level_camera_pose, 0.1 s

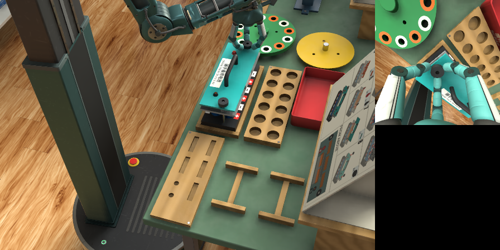R 110 991 1232, 0 100 -1, -3 -1 -100, 30, tips 0 -26 152, 19 11 152, -19 11 152. Base. Camera 1114, -6 74 67, 100 8 0
R527748558500600499497499400030t500500500i500500500m500500500 B500500500

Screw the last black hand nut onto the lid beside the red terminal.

R527748558499600500536500407025t500503501i497498501m503498501
